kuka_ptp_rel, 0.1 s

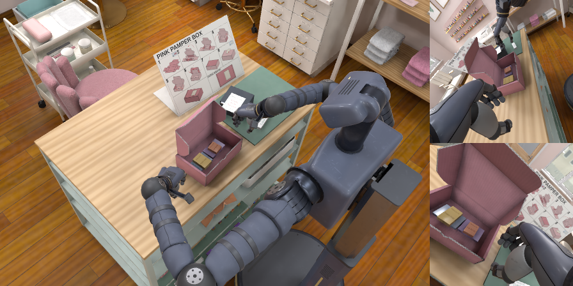R joints 52 30 -65 126 28 -99 67, 460 -56 988, 1 0 -100, 99 13 1, 39, tips 15 21 124, 21 75 125, 4 76 125, -12 78 122, -27 80 110. L joints 34 92 -41 115 122 -53 -54, 413 334 1033, 4 -8 -100, -43 90 -9, 37, tips 15 -21 124, 21 -73 125, 4 -73 125, -12 -73 121, -27 -75 109. Torso joints 753. Base. Camera -128 748 2233, 40 -43 -81, -71 -71 3

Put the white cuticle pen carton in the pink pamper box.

R: PTP_REL {A1 -0.98, A2 4.88, A3 2.10, A4 1.26, A5 2.29, A6 3.16, A7 -2.51}
R: GRIP(46.4)
L: PTP_REL {A1 0.05, A2 -0.20, A3 0.09, A4 -0.01, A5 -0.26, A6 -0.13, A7 0.27}
L: GRIP(37.1)
